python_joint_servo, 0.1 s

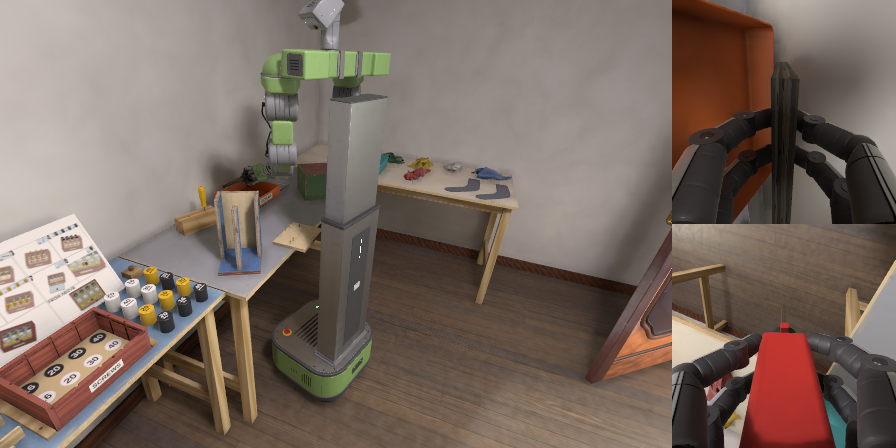R joints 64 -17 61 63 123 115 44, 207 -642 986, -20 -34 -92, 82 45 -35, 34, tips 19 -24 145, 18 27 146, -18 24 145, -18 -25 145. L joints -44 0 44 35 97 65 68, 614 -55 949, 87 20 -44, 43 10 90, 7, tips 18 10 146, 18 -13 146, -18 -13 146, -18 10 146. Torso joints 833. Base. Camera -802 1089 1620, 51 -72 -47, -80 -59 5
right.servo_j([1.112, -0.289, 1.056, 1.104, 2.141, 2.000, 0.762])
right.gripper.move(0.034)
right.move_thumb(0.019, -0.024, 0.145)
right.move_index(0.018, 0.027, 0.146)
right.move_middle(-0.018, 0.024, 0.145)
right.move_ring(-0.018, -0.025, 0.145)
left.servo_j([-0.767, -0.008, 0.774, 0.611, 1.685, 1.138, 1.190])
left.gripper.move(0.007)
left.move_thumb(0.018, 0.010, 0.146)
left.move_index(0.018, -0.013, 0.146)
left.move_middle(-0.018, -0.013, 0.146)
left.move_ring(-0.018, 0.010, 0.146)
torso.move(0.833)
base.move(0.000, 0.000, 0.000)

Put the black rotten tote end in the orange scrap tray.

right.servo_j([1.112, -0.290, 1.059, 1.105, 2.141, 2.003, 0.760])
right.gripper.move(0.020)
right.move_thumb(0.018, 0.013, 0.125)
right.move_index(0.018, -0.026, 0.111)
right.move_middle(-0.018, -0.028, 0.111)
right.move_ring(-0.018, 0.027, 0.111)
left.servo_j([-0.765, -0.001, 0.762, 0.610, 1.677, 1.130, 1.208])
left.gripper.move(0.000)
left.move_thumb(0.018, -0.028, 0.117)
left.move_index(0.018, 0.037, 0.103)
left.move_middle(-0.018, 0.038, 0.103)
left.move_ring(-0.018, -0.037, 0.105)
